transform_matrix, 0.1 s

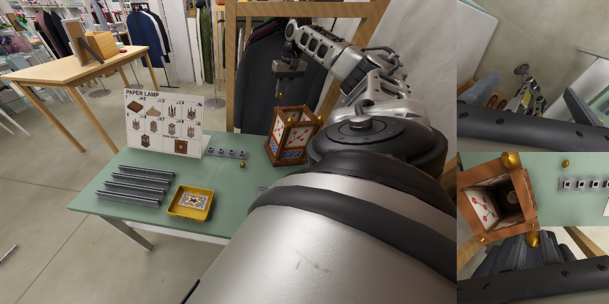R 318 -671 299, 0 0 -100, 73 69 0, 23. L 240 400 331, 0 0 -100, 79 -62 0, 110. Base. Head -50 45. Camera 92 -62 574, 46 -54 -71, -77 -64 0
right matrix: -0.688 0.726 0.003 0.318 0.726 0.688 0.000 -0.671 -0.002 0.003 -1.000 0.299; gripper: 0.023
left matrix: 0.618 0.786 0.000 0.240 0.786 -0.618 -0.001 0.400 -0.001 0.000 -1.000 0.331; gripper: 0.110
base: 0.000 0.000 0.000
head: -0.872 0.784

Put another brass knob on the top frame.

right matrix: -0.687 0.726 0.003 0.317 0.726 0.687 0.000 -0.670 -0.002 0.002 -1.000 0.285; gripper: 0.000
head: -0.869 0.784
